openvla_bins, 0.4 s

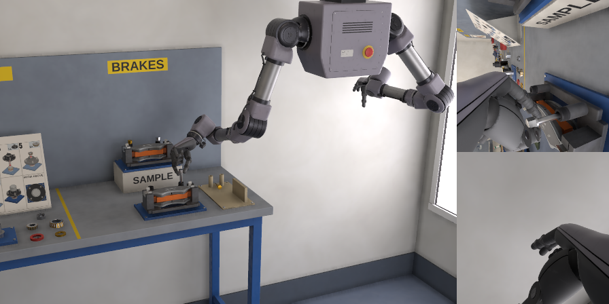R 614 -257 2781, -7 73 68, -13 -69 71, 96, tips 15 -12 123, 26 105 124, 5 106 125, -16 106 122, -40 102 103. L -185 77 2359, 10 87 -48, 99 -9 5, 2, tips 11 -36 123, 22 -60 126, 5 -45 62, -12 -43 56, -28 -40 51. Base. Camera 1783, 1 -95 -31

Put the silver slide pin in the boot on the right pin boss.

128 128 128 128 128 128 255 128 128 128 128 128 128 128 128 128 128 128 128 128 128 128 128 134 130 128 128 128 0 128 128 128 128 128 128 128 128 128 128 128 128 128 128 128 128 128 128
